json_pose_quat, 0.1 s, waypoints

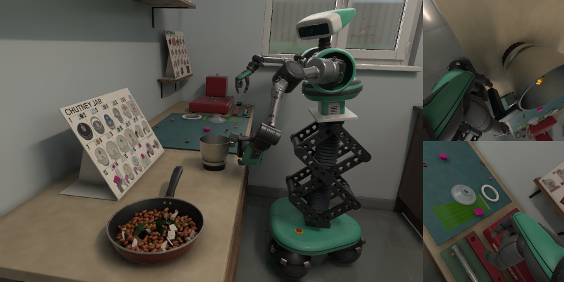R 470 -275 960, 0 0 -100, 91 42 0, 16, tips 15 25 124, 16 69 125, 6 43 74, -10 40 66, -22 39 60. L 410 553 871, 36 -93 -5, -3 -7 100, 60, tips 15 4 124, 15 -97 125, 7 -43 74, -10 -41 64, -22 -40 58. Base. Camera 357 1590 1244, 15 -94 -32, -99 -17 3
{"right": {"position": [0.470, -0.275, 0.960], "rotation": [0.003, -0.538, -0.843, -0.001], "gripper": 0.016, "thumb": [0.015, 0.025, 0.124], "index": [0.016, 0.069, 0.125], "middle": [0.006, 0.043, 0.074], "ring": [-0.010, 0.040, 0.066], "little": [-0.022, 0.039, 0.060]}, "left": {"position": [0.410, 0.553, 0.871], "rotation": [0.672, 0.717, 0.114, 0.146], "gripper": 0.060, "thumb": [0.015, 0.004, 0.124], "index": [0.015, -0.097, 0.125], "middle": [0.007, -0.043, 0.074], "ring": [-0.010, -0.041, 0.064], "little": [-0.022, -0.040, 0.058]}, "base": [0.000, 0.000, 0.000]}

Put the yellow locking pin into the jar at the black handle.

{"right": {"position": [0.470, -0.274, 0.960], "little": [-0.021, 0.039, 0.059]}, "left": {"rotation": [0.670, 0.719, 0.110, 0.151], "thumb": [0.015, 0.005, 0.124], "index": [0.015, -0.098, 0.125], "middle": [0.007, -0.044, 0.072], "ring": [-0.010, -0.042, 0.064], "little": [-0.022, -0.040, 0.059]}, "base": [0.000, 0.000, -0.001]}
